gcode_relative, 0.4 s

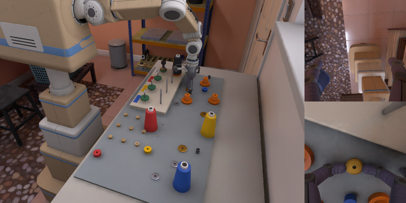R 198 -640 868, 0 0 -100, 96 29 0, 27, tips 0 -24 130, 0 20 130. L 454 134 1057, 0 0 -100, 0 -100 0, 126, tips 0 75 146, 0 -74 147. Base. Camera -722 -784 1480, 75 28 -60, 35 -94 0

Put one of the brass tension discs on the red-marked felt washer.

T1 G91 G1 X0.5 Y-0.2 Z26.8 A0.0 B0.0 C0.0 S10.9
T1 M100 (thumb) 0.0 2.0 -0.9
T1 M100 (index) 0.0 -1.4 -0.3
